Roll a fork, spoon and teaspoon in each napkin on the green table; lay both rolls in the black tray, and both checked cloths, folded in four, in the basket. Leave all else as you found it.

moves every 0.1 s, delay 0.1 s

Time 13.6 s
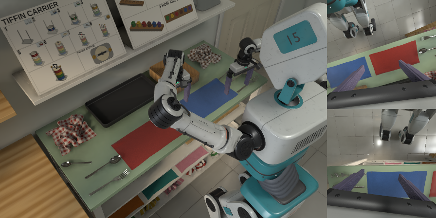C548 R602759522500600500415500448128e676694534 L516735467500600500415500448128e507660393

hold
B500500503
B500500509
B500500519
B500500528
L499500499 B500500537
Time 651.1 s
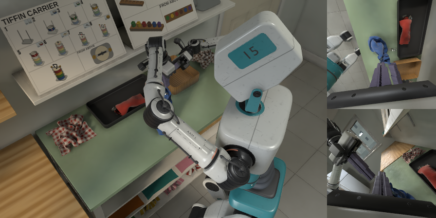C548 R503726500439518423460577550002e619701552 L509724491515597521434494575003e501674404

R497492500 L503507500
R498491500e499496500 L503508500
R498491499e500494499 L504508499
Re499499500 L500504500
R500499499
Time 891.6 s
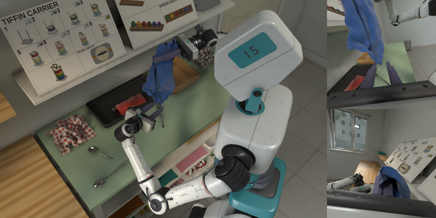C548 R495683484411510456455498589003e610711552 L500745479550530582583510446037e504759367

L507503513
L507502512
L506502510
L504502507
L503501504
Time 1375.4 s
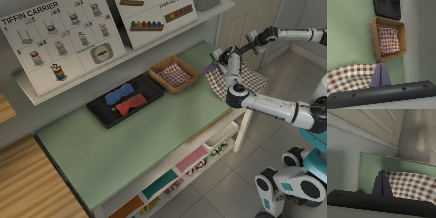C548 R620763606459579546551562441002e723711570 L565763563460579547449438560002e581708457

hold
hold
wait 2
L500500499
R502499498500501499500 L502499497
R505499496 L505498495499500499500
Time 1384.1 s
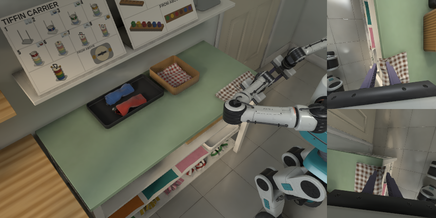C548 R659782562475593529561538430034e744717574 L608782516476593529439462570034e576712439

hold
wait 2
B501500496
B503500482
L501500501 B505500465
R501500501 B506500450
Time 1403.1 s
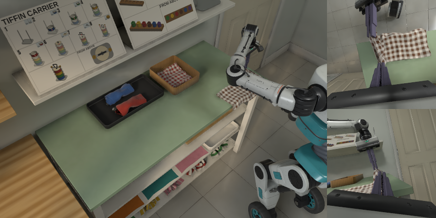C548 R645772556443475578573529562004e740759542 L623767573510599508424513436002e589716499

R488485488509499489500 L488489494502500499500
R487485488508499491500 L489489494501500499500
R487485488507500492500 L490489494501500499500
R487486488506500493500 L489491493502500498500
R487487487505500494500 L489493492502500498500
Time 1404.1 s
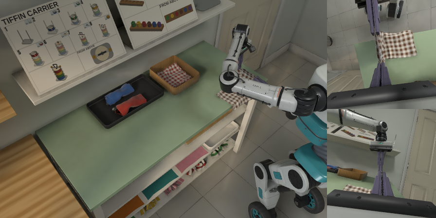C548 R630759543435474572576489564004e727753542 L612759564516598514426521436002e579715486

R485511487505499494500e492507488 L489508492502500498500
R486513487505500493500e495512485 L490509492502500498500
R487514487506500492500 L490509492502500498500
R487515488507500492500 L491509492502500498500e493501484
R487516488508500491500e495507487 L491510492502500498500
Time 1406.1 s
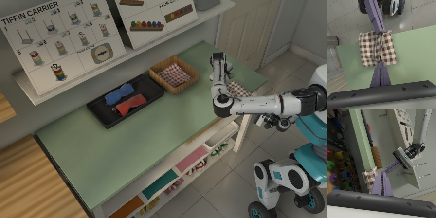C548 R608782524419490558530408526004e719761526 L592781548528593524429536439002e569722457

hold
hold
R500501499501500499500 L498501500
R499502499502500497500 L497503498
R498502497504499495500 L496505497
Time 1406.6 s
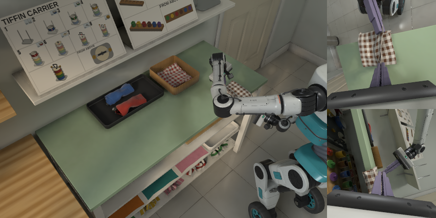C548 R608782524419490558529408525004e719761526 L592781547528593523429536439002e569721456

R497503496506499493500 L495506496
R496504496508500491500e500502498 L494506495501500499500
R496504497508500491500e503505495 L493506495
R497504497508500491500e502503497 L494506495
R498503497508500491500 L495506495
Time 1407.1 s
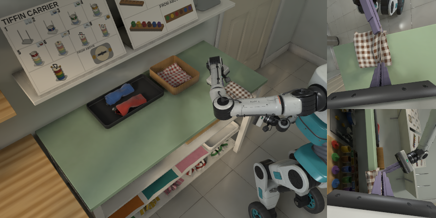C548 R606784522418495557515402513004e719762525 L588784545528593524430537440002e569722453

R497502497507500491500e499501499 L495506495
R497502497507500492500 L495504495
R499502498505500494500 L496503496
R499501499503500496500 L497503497
hold
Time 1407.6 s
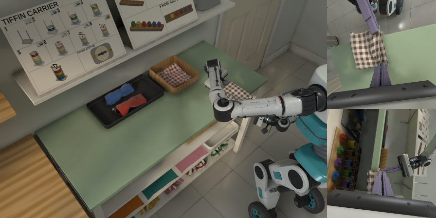C548 R604785521417500556501400501004e718762524 L586786542529593524430538439002e569722451

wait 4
R500500500500500500503 L499501499500500500510
R500499500500500500506
R500498500 L498500498
R501498500501500500509 L497499497500500500507
R501498500 L496499497
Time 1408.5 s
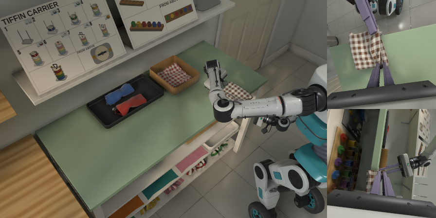C548 R604785520417500556500400500009e718762525 L585787541529593524430538439012e569722450

R501499499500500500500 L496499497500500500503
R502499499 L496498496
R503500498 L495496495
R504500497 L495495495
R505500496 L495495495
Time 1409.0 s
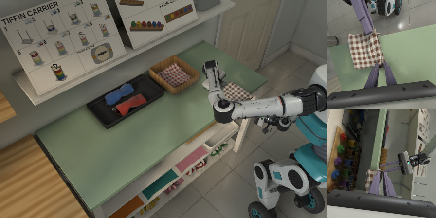C548 R605784520417500556500400500013e718762525 L583786539529593525430538439021e569720448

R504500497e509509494 L496496497
Re514516488 L499498499500500500503
R500500500e515517486
Re514516485
R503500498 L498496498
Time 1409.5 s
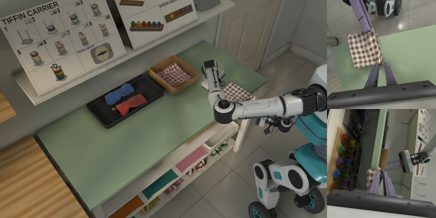C548 R607784519417500556500400500013e724767521 L582784538529593525430538439024e568720447

R507500496e508506495 L495489494
R508499495e506504498 L494483492
R507500496e503501501 L495480491
R505500497e501500502 L496483492
R503500498e500500502 L498488494
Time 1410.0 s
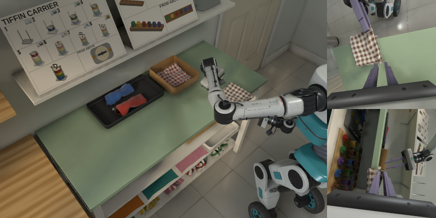C548 R610784517417500556500400500013e728771519 L579777535528593525430538439024e568717443

R502500499 L499494497
hold
hold
L500500500
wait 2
R500500499
R499500498
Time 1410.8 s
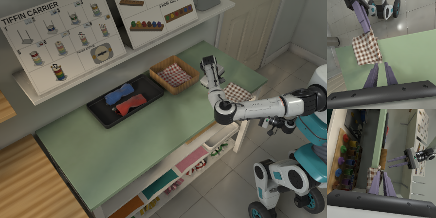C548 R611784517417500556500400500013e728771519 L579774533529593525430538439024e568716442

hold
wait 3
R500500500500500500505
R500501501500500500514
R500503501
R499504501500500500524
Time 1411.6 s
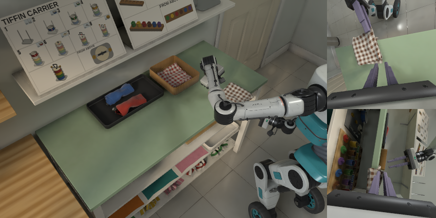C548 R610784516417500556500400500013e728771519 L579774533529593525430538439024e568716442

R499504500
R500504500500500500511
R500505500
R500505500500500500511
R500505500
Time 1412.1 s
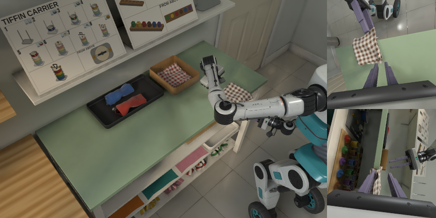C548 R610787516417500556500400500057e728771518 L579774533529593524430538439024e568716442

R501505500500500500506
R500504500
R500503500
hold
hold
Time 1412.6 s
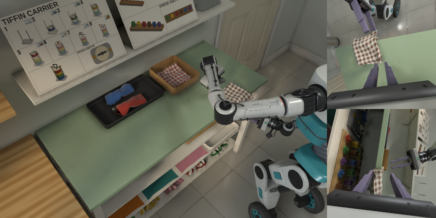C548 R610789516417500556500400500064e728771517 L579774533529593524430538439024e568716442

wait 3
R501501501
hold
R500500500
hold
hold
L501500500500503501500
L501500500500506503500
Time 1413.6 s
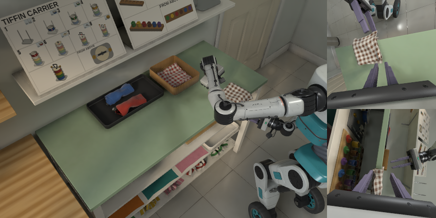C548 R610789516417500556500400500064e728771518 L579774533529593524430538439024e568716442

L503501501501509504500
L505501502501512505503
L505501502500514507500
L504501502500515508500
L505502502501515507500
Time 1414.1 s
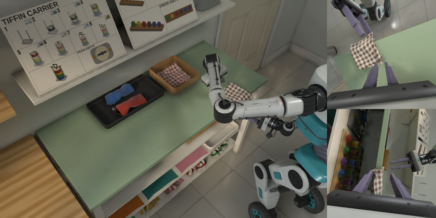C548 R610789516417500556500400500064e728771517 L580775534525595520417531454027e568717445

L504502502501515507500
L504501503501515507500
L505501503501515507500
L505502502500515507500
L505502502500515507500
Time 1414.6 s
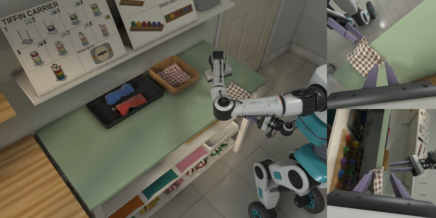C548 R610789516417500556500400500064e728771517 L583775535517597516404519481027e568718450

L504502502500516506500
L504503502500516505503
L504504502499516504500e501499510
L503505501498516504500
L503505501498516504500
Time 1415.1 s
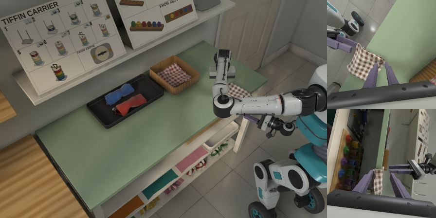C548 R610789516417500556500400500064e728771517 L585777536510599511401509511029e569719454

L504505501498516503500
L504504501498516503500
L503505502498516504500
L503505502498516504500
L503505501497516503500
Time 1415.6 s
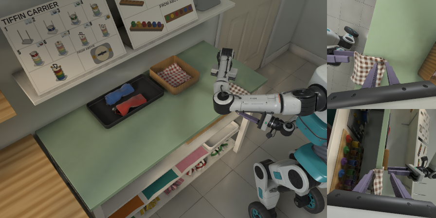C548 R610789516417500556500400500064e728771517 L587780537506600505409503541030e570720460

L503504501498515503500
L503504502499514503500
L502503501499511503500
L502502501499507502500
L501501500
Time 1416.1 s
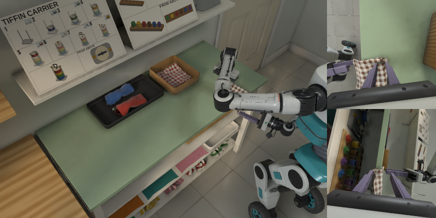C548 R610789516417500556500400500064e728771517 L589782538501600501423500564030e571721464

L500500500500501500500
hold
hold
L499502500500499500500
L498505500500498500500
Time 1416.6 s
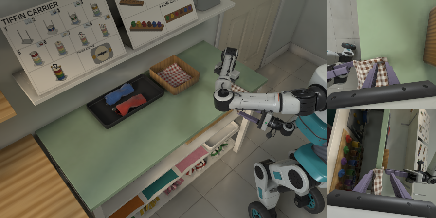C548 R610789516417500556500400500064e728771517 L589782538500600500425500566030e571721465

L498507499500498500500
L498508499500498500500
L498508499
L499507500500499500500
L500506500
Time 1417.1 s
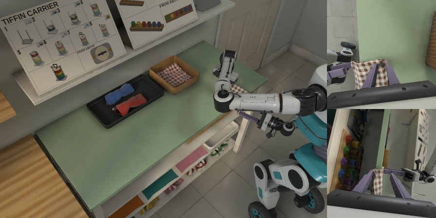C548 R610789516417500556500400500064e728771517 L588786537500600500423500564030e571722464

L500505500500500500497
L499504501
L499502501500500500490
L498501501500500500490
L497500502500500500496
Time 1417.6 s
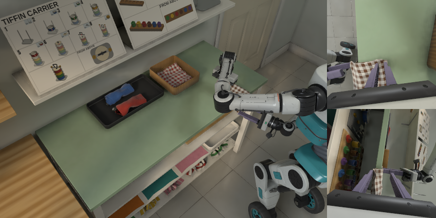C548 R610789516417500556500400500064e728771517 L588788538500600500423500564020e571723464

L498500502
L498500502500500500490
L498500502
L498500502500500500497
L498500501
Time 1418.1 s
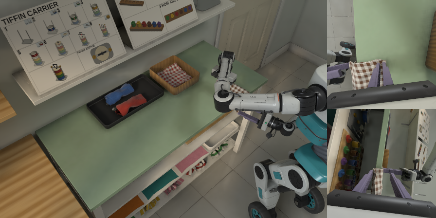C548 R610789516417500556500400500064e728771517 L586788539500600500423500564003e571723465

L498500501
hold
L499500501
L499501501500500500495
hold
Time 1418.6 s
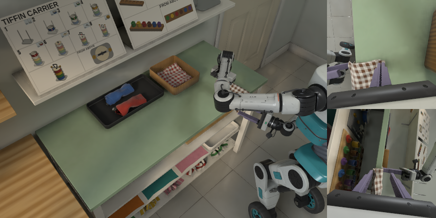C548 R610789516417500556500400500064e728771517 L586788539500600500423500564000e572723465

L500500501
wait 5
L500501500
L499501500
L499501501
L498501501
L497501502
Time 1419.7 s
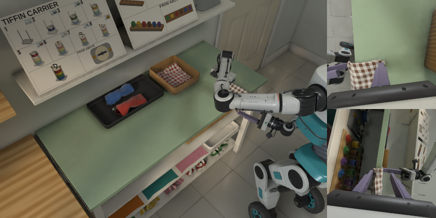C548 R610789516417500556500400500064e728771517 L585788540500600500423500564000e572723466

L497501502
L497501502
L497501502
L497501502
L498501502
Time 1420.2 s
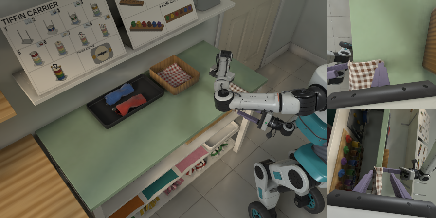C548 R610789516417500556500400500064e728771517 L584788541500600500423501564000e572723467

hold
hold
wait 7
L499499500
L499497500
L500495500
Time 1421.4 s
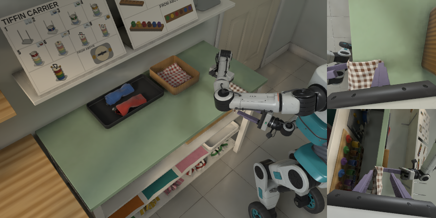C548 R610789516417500556500400500064e728771517 L583788541500600500423500564000e572723467

L500492500501500500510
L501489499502501502506
L501488497503502504510
L502485495506504506500e495491487
L502484494508505507512e494489482
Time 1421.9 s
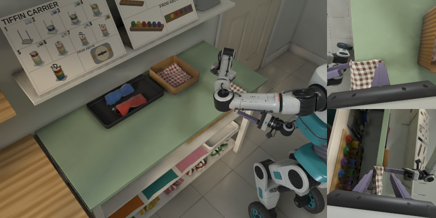C548 R610789516417500556500400500064e728771517 L584783540496600504424494565002e571721465

L502486494506505505500
L501491496504503504500
L501496499502502502500
hold
L500500500
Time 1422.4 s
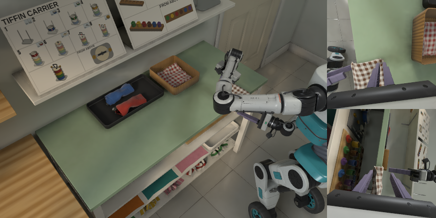C548 R610789516417500556500400500064e728771517 L584777538489598513430483569012e569718458

hold
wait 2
B496500500
B484500500
B471500500
B467500500
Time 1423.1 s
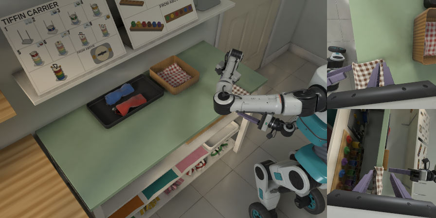C548 R611789514417500556500400500064e729771515 L585778536489599513430483569012e570718456

B476500500
hold
hold
hold
hold
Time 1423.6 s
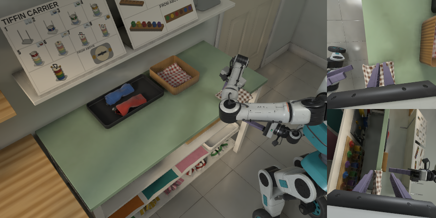C548 R615789505417500556500400500064e732771505 L589777526489598513430483569012e573718446

hold
hold
R501500501499500501500
R502500502497500502500 L500500500501501501500
R503500504494500504500 L499500499503501501500
R504500505492500506500 L499500499504501502500
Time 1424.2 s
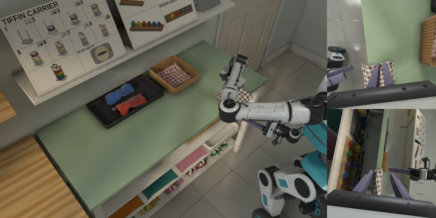C548 R615789505417500556501400502064e733771506 L589777527488598514430482569012e573718446

R506500506490501507500 L499499499505501502500
R507501508488501508500 L499500499505502503500
R507501509488501509500 L499500499505502503500
R507500509488501509497 L499500499505502502500
R508501509487500509500 L499499499506502502500
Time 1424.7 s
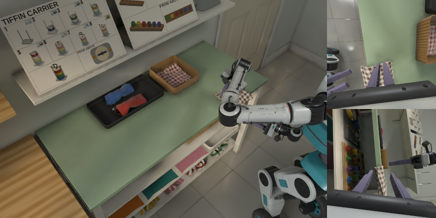C548 R618789509418500557515404521064e737772507 L588777526484596523433473569012e572717440

R508501508487500509500 L498499499506502503500
R508501509487501509500 L499499499505502503500
R507500509487501510500 L499500498505502503500
R507501509487501510500 L499500498506502502500
R507500508487501509500 L499499499506502502500
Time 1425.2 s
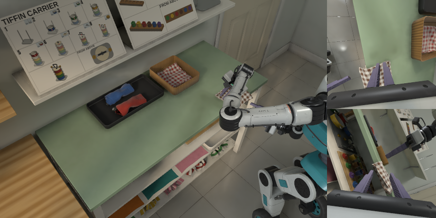C548 R623790514419500558532416544061e742774509 L587777525480592533437462568012e572716433

R508500508488500509500 L499499499505502503500
R508501509488500509500 L499499499505502503500
R507501509487501509500 L499499499505502503500
R507501508487501509500 L499500498506502503503
R507501508487501509500 L499500498506502503500
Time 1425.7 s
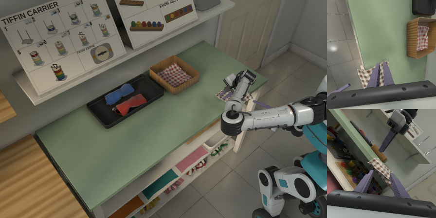C548 R627790519419500559546436562061e748774510 L587776525477587544442452566012e572714426

R507501508488501509500 L499500498506501503500
R505500507488500510500 L500500499506501504500
R505501506487500510500 L500500499507501505500
R505501506487501509500e504500502 L499500498507500506500
R505500505488501509500 L500500498507500505500
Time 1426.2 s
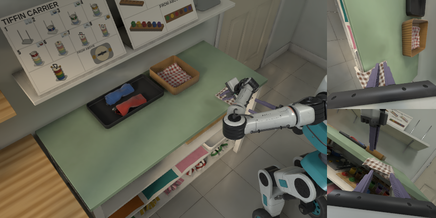C548 R630791523420500560555463574061e752775510 L587776524472579554448440561015e573712420

R504500506488501510500 L500501498507500505500
R504501506488501510500 L500501497506501506500
R504500505488501510500 L501500498506501506500
R505500505487500509500 L501500498507500505500
R505500505487500509500 L500501498507500505500
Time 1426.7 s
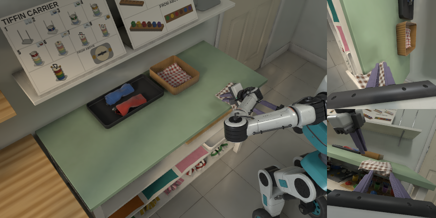C548 R632791526421499561561492579061e755776510 L587776523465568564456428553015e574711416

R504501505488501510500 L500500498507501505500
R504501505488501510500 L500500498507501505500
R505501506488501510500 L501500497507500506500
R505500506488501509500 L501501497507500506500
R504501505487500509500 L502500497507500505503
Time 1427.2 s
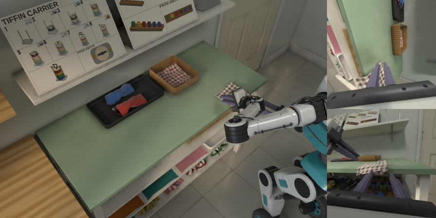C548 R635791529422499562560522576061e758776509 L587777521459555573464417542015e574712415

R504501505487500510500 L502501496507500506500
R504500505488501510500 L505502495507501506506
R502500503488501510500 L507502493507500506500
R502500502488501510500 L508503491506500506503
R501500502488500510500e501500500 L509503491506500506500
